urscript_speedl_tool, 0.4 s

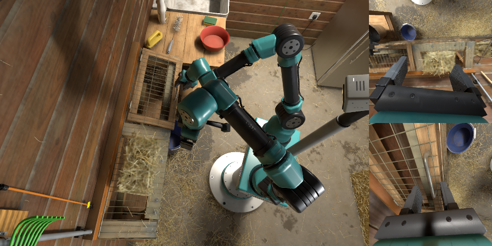R 24 1058 684, -47 88 5, 88 47 -9, 42. L 55 735 283, 0 100 0, -34 0 -94, 94. Camera 2135, 4 92 40, 100 -4 0

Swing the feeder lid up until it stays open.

speedl(in_tool([0.001, -0.001, 0.086, -0.01, -0.02, 0.01]), a=5) # right
rq_move(149) # right
speedl(in_tool([0.000, 0.000, 0.000, 0.00, 0.00, 0.00]), a=5) # left
rq_move(0) # left
